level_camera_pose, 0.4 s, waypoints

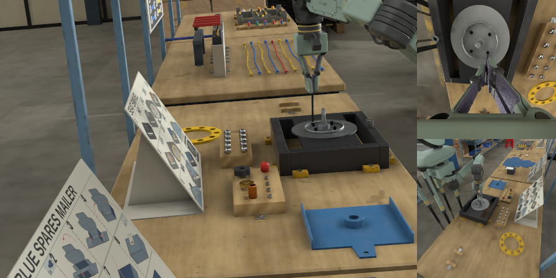R 253 430 1824, 0 100 0, -100 0 -7, 4. Base. Camera 614, -3 29 96, 100 9 0
R563607706500600500400500493004 B500500500

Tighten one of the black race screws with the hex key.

R563608704500600500400500493000
